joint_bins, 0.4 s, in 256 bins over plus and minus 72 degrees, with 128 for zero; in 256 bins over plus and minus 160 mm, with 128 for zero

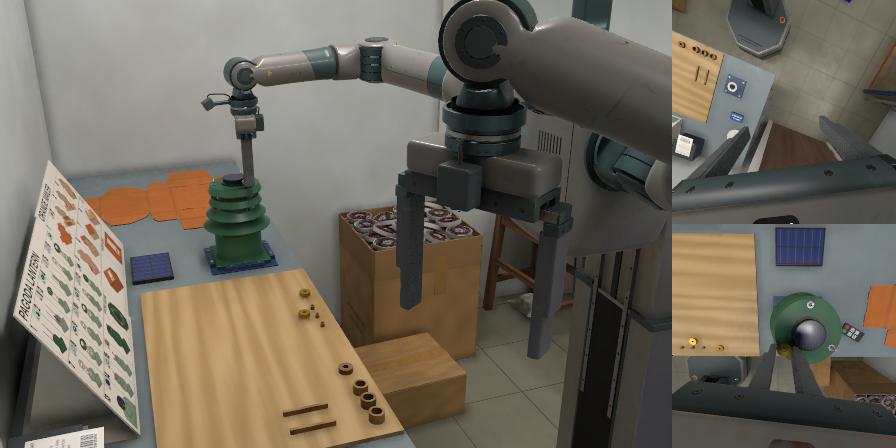R joints 102 78 -104 86 -87 88 13, 532 -639 230, 0 0 -100, -10 -99 0, 28. L joints 126 72 -100 106 -72 110 -111, 478 477 438, 0 0 -100, -54 84 0, 128. Torso joints 765. Base. Camera 748 1001 770, -24 -90 -38, -96 27 -2

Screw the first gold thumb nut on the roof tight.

131 128 124 128 129 127 200 0 128 128 128 128 128 128 128 255 128 128 128 128
